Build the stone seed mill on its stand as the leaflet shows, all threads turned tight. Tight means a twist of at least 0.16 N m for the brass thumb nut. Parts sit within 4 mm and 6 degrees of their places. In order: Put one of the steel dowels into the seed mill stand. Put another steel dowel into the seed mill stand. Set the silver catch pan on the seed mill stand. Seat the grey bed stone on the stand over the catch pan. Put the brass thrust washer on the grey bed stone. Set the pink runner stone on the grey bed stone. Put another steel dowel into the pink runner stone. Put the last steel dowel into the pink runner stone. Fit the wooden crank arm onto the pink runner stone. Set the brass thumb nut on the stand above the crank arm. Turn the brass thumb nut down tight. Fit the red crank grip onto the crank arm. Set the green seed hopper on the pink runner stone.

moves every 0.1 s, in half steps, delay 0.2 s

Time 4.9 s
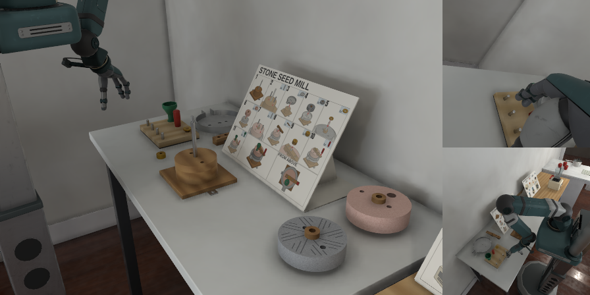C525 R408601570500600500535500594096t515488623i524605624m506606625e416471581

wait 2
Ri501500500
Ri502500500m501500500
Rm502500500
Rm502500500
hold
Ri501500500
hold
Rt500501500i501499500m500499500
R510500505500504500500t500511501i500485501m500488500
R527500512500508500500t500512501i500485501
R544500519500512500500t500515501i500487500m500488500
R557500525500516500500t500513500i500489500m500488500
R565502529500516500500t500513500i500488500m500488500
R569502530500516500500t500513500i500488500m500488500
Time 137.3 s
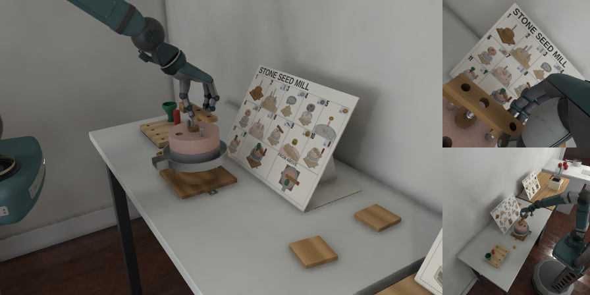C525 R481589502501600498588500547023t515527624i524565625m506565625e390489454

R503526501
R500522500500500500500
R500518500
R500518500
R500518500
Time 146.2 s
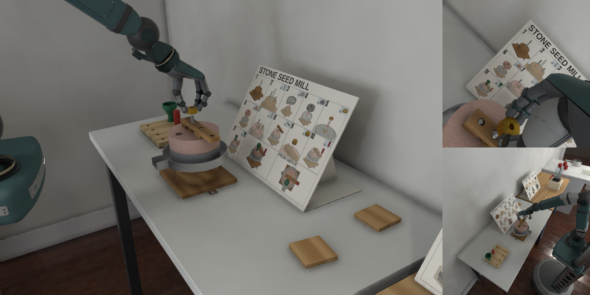C525 R475589512500600500585500552022t515528624i524565625m506566625e389489456

R498506501
R498512501
R498512501
R500510500
R500510500
R500512500
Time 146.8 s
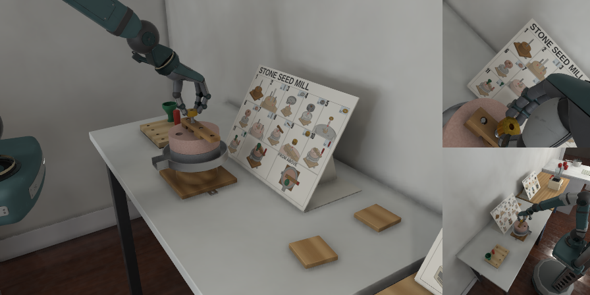C525 R475592513500600500585499552022t515528624i524565625m506566625e390489456

R500514500
R500512500
R500506500t500511497
hold
hold
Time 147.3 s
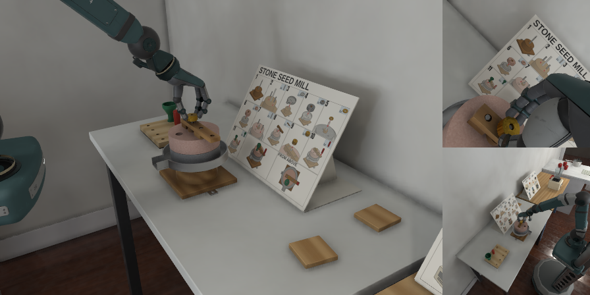C525 R475595513500600500585500552022t515528624i524565625m506566625e392490457

Rt500506499i500497499m500497499
Rt501500500i500500501m500499500
Rt500498500i500502500m500502500
Rt500496500i500504500m500504500
Rt500490500i500511499m500511500
Rt500487500i500514500m500514500
Ri500511500m501510500
R500500500i500505500
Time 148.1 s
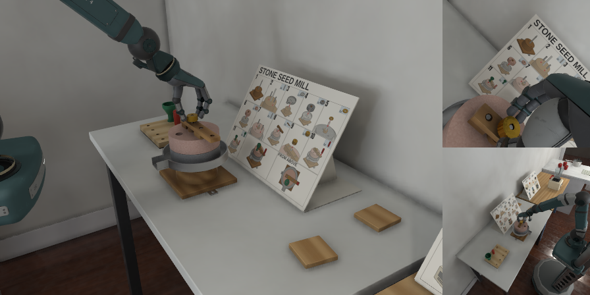C525 R475595513500600500585500552042t515519624i524575625m506576626e392490457

hold
hold
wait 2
R510504522501498502500
R518506542500494500500
R526506540
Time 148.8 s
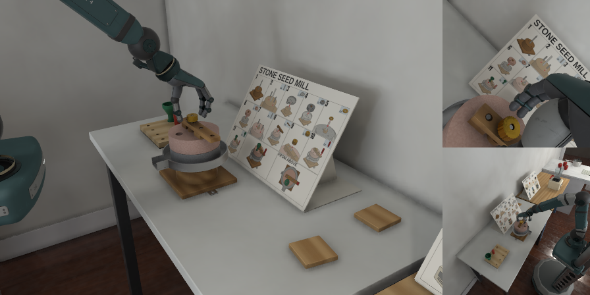C525 R475595513500600500585500552052t515513624i524580625m507581625e393490458

R527502525
R527500512t500504500
R529500505500502500500t498508500
R530500496500504500500t495510500
R527500487500504500500t491512500
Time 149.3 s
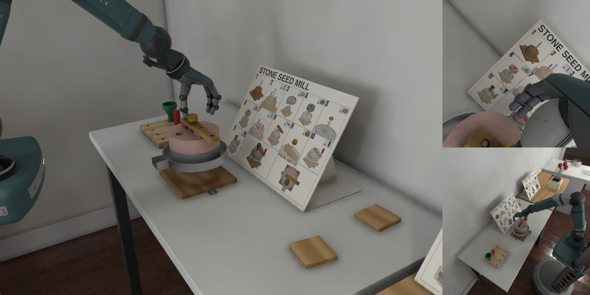C525 R481596520500600500584500554060t521506624i524580625m507581625e399493463

R520500477499504498500t489511500
R509500472499504498500t483509500
R494502470500502500500t482500500
R482502477t487495500
R475502487t492492500
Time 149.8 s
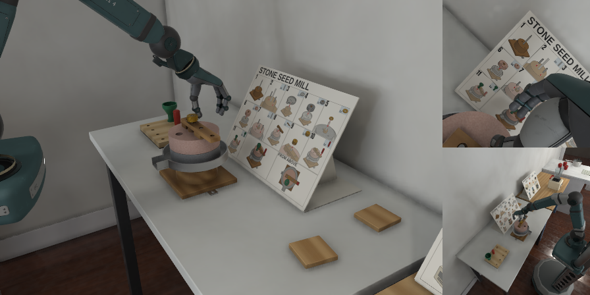C525 R487596516500600500587500550042t517524624i524580625m507581625e400493461

R473500496t497492500
R476500504500496500500t501493500
R479500513500494500500t504494501
R484500522500494500500t506496501
R492500526500496500500t509498501
